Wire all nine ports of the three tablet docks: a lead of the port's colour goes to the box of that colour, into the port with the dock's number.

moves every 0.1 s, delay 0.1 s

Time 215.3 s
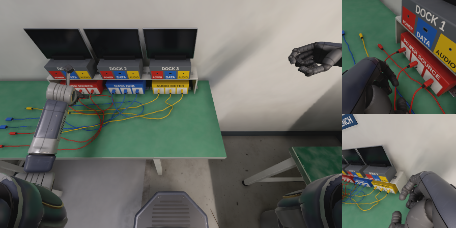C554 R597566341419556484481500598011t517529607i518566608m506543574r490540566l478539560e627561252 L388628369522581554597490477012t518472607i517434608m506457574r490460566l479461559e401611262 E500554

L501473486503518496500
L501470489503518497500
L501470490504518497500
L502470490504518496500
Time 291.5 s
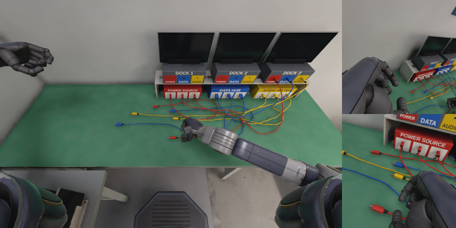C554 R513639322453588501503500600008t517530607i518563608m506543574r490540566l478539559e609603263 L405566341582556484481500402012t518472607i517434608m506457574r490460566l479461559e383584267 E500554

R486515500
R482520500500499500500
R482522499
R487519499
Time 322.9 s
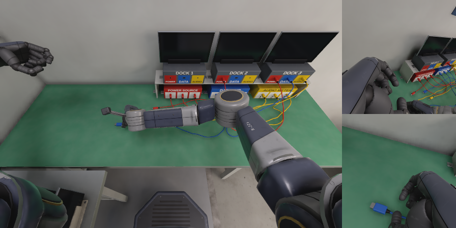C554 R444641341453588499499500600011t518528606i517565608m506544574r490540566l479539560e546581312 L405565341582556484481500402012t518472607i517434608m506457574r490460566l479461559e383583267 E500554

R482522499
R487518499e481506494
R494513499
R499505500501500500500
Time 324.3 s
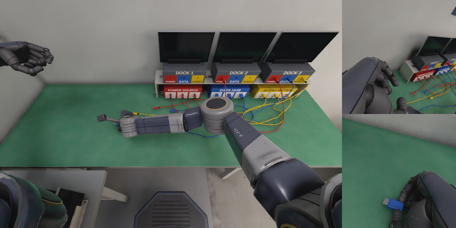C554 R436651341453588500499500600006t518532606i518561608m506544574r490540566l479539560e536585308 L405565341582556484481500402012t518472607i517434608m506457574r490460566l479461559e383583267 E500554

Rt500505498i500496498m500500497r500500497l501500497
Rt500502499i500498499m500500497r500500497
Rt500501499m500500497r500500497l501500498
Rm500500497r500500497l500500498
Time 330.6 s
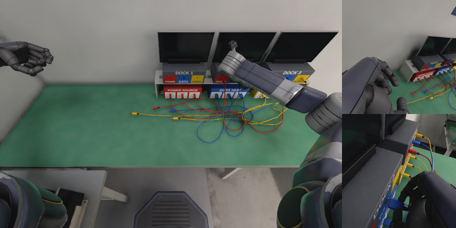C554 R582614380502589546600498501005t518533606i518560608m506545564r490542556l478541551e603569296 L405565341581556484481500402012t518472607i517434608m506457574r490460566l479461559e383583267 E500554

R499499505500501501500
R499499505500501501500
R499499505501501501500
R499499505501501502500
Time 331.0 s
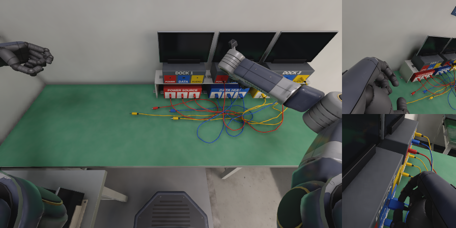C554 R582614381502589545600499499005t517533606i518560608m506545563r489543556l478541551e602569297 L405565341581556484481500402012t518472607i517434608m506457574r490460566l479461559e383583267 E500554

R499500505500500503500
R499500503500500499500
R499499502500500495500
R499499502500500497500
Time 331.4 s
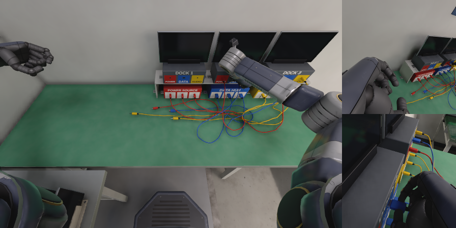C554 R582614381501589546600500497005t516533606i518560608m506545563r489543556l478541551e601569298 L405565341581556484481500402012t518472607i517434608m506457574r490460566l479461559e383583267 E500554

R500499502501499501500
R500499502501499502500
hold
hold
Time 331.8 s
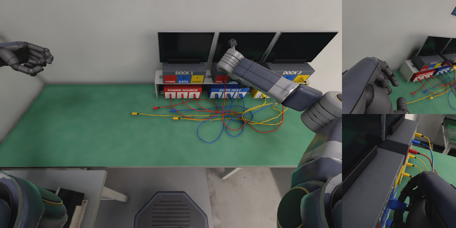C554 R582614381502589546600499498005t516533606i518560608m506545563r489543556l478541551e601569298 L405565341581556484481500402012t518472607i517434608m506457574r490460566l479461559e383583267 E500554

R500500502500499500500t504517490i504482489
R500500501500498500500t501506497i501493497
R500500500500498499500t500499500i500501500
R501500500500498499500t500498500i500502500
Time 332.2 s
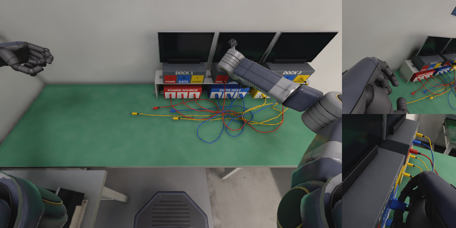C554 R582614381502589546600499499005t516533606i518561608m506545563r489543556l478541551e602569297 L405565341581556484481500402012t518472607i517434608m506457574r490460566l479461559e383583267 E500554

R501500498t500496500i500503500
R501500496
R501501492500500501500t500499500
R501502488i500501500m500499504r500499502l500499502e506501494
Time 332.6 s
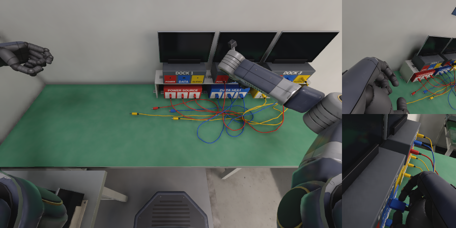C554 R582614380501589546600498500010t516529606i518563608m506545563r489543556l478541551e603569296 L405565341581556484481500402012t518472607i517434608m506457574r490460566l479461559e383583267 E500554

R501502488500500501500t501501500m500498507r501497504l500498505e506500494
R502502490m500498507r500498506e505500495
R501501493500500501500m500500506r500499504
Rm500501504l501500502
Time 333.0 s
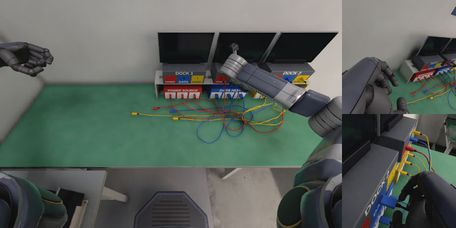C554 R582615376500589546600499501009t517530606i518564608m506543569r490540560l478539555e605570294 L405566341581556484481500402012t518472607i517434608m506457574r490460566l479461559e383584267 E500554

Ri500500499m500501503r500500502l501500502
Rr500500502
Rt500504500i500495500m500500501r500500503l500500502
Rt500505500
R501498499i500495500
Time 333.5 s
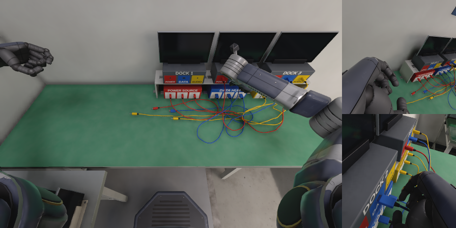C554 R582616376500589546600500501008t517531606i518563608m506544574r490540564l479539558e606570293 L405566341581556484481500402012t518472607i517434608m506457574r490460566l479461559e383584267 E500554

Ri501495500r500500501
Ri501495500
R500500500500501500500t501501500i501495500
R500500501t501502500i501495499
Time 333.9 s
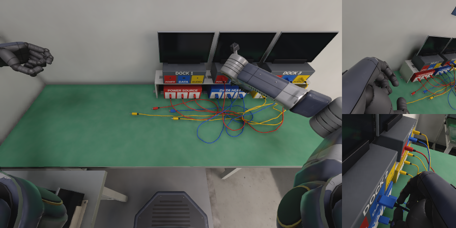C554 R582615376500589546600500501000t517535606i519557608m507543574r490540566l478539559e606570293 L405566341581556484481500402012t518472607i517434608m506457574r490460566l479461559e383584267 E500554

R500500502500502501500t500503500i500495499
R500500504500503502500t500502499i500497498
R499500505500503502500t501508496i501491495m500500498r500500498l501500498
R498500507501503502500t503514492i503487491m500500497r500500497
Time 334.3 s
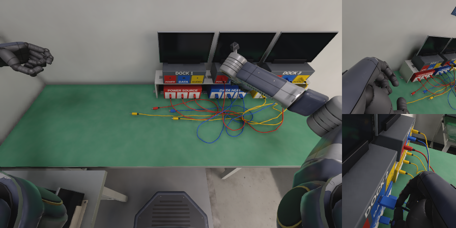C554 R582615377500589545600501497000t517536606i519554608m507543574r490540566l478539559e604570295 L405566341581556484481500402012t518472607i517434608m506457574r490460566l479461559e383584267 E500554

R498500508501502502500t503515491i503485490m500500497l501501497
R498499509501502501500t503514492m500500497r500500497
R497500510500501501500i503486492m500500497r500500497l501500498
R496500509500500501500m500500497l500500498
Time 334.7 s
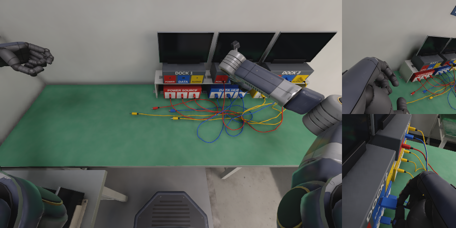C554 R582615378501589546600503492000t516538604i519553607m507544571r490540563l479540556e602570297 L405565342581556484481500402012t518472607i517434608m506457574r490460566l479461559e383584268 E500554

R496499507m500500497r500500497l500500498
hold
Rm500500497r500501497l500501498
hold
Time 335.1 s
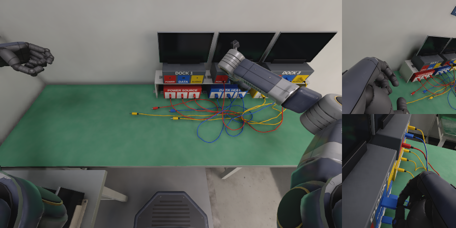C554 R582616379501589545599504491000t516538604i519553607m507544567r490540559l479540554e601571298 L405565342581556484481500402012t518472607i517434608m506457574r490460566l479461559e383584268 E500554

R497499506t504512494m500500498
R498499502t503508496i502491495m500500501r500500501l501499501
R498498496t502499501i500501499m500498504r500500502l500500503
R498496490t502493503i499509501m499500508r500500505l500499504
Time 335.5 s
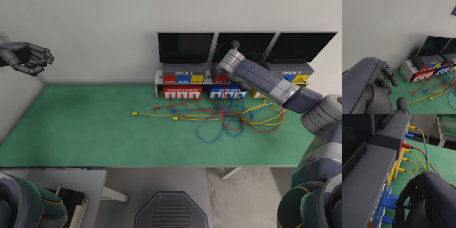C554 R582615378500589546600504491000t516538605i519554607m507544565r490541558l479540553e602571297 L405566342581556484481500402012t518472607i517434608m506457574r490460566l479461559e383584268 E500554

R498491484t501492503i499509500r500499504e508495494
R499485477500496500500t500493501i499508500m500501504r500500503e514493488
R501482472500492500500t500498499i500503500m500500502r500500502l500500502e519492482
R502486471500487500500t500500499m500500502r500500502
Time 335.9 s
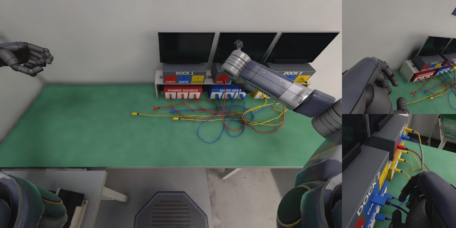C554 R581611370498589546600504496008t518530607i518564607m506543573r490540563l478540557e607569292 L405566341582556484481500402012t518472607i517434608m506457574r490460566l479461559e383584266 E500554

R502492472500483500500i500499500r500500502
R498496475501481500500r500500502l501500501
R492498479501481500500
R485502485500481500500e511498481
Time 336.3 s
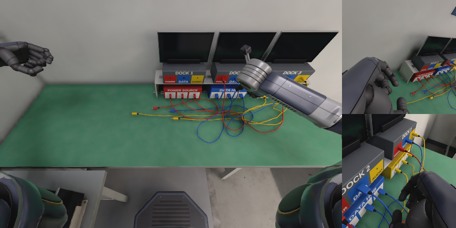C554 R580608359487588545598503521007t518531606i518563608m506543574r490540565l479540559e616568280 L405565341581556484481500402012t518472607i517434608m506457574r490460566l479461559e383583267 E500554

R480506490500481500500l500499501
R476508494500481500500
R474509496500481500500
R473509496501481500500e502502496
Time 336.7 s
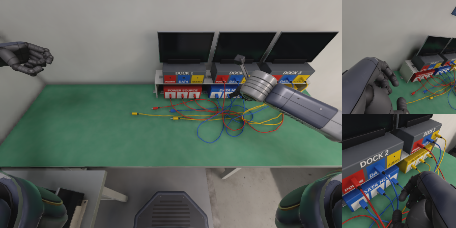C554 R570610355475588539587503548007t518531606i518563608m506543574r490540566l479539560e620569273 L405565341581556484481500402012t518472607i517434608m506457574r490460566l479461559e383583267 E500554

R473509496501481500500
R473509496501481500500
R473509497501481500500
R473509497501481500500e499502501
